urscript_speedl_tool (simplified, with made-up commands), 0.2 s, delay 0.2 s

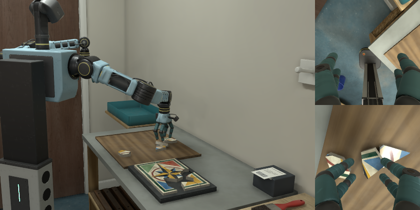R 43 572 1790, 0 100 0, -60 0 -80, 50, tips 18 -33 131, 19 33 131, -19 33 131, -19 -33 131. L -432 308 2074, 0 100 0, 94 0 -34, 112, tips 19 66 131, 19 -66 131, -19 -66 131, -19 66 131. Base. Camera 636, 0 22 98, 100 -2 0

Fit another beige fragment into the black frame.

right: speedl(in_tool([0.001, -0.002, 0.002, 0.00, 0.00, 0.00]), a=5)
right: rq_move(139)
right: set_thumb([0.000, 0.000, 0.000])
right: set_index([0.000, 0.000, 0.000])
right: set_middle([0.000, 0.000, 0.000])
right: set_ring([0.000, 0.000, 0.000])
left: speedl(in_tool([0.000, 0.000, 0.000, 0.00, 0.00, 0.00]), a=5)
left: rq_move(0)
left: set_thumb([0.000, 0.000, 0.000])
left: set_index([0.000, 0.000, 0.000])
left: set_middle([0.000, 0.000, 0.000])
left: set_ring([0.000, 0.000, 0.000])
set_base([0.000, 0.000, 0.00])
